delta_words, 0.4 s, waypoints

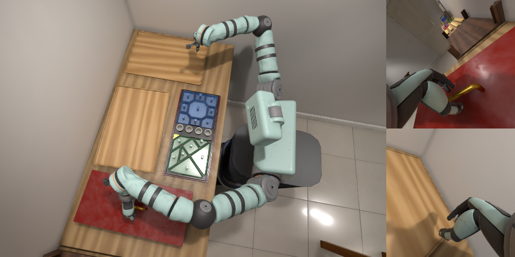R 45 851 735, 0 100 0, -19 0 98, 14, tips 13 21 105, 12 58 106, 5 37 62. L -222 875 -51, 0 100 0, -7 0 100, 35, tips 13 -15 104, 18 -63 105, 3 -63 105. Base. Camera 978, 3 95 31, 100 -3 0

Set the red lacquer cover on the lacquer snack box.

R away 1 ccw 1 close 1t500500500i500500500m500499500 L down 24 ccw 1 close 15t500489498i500508499m500505499 B500500500
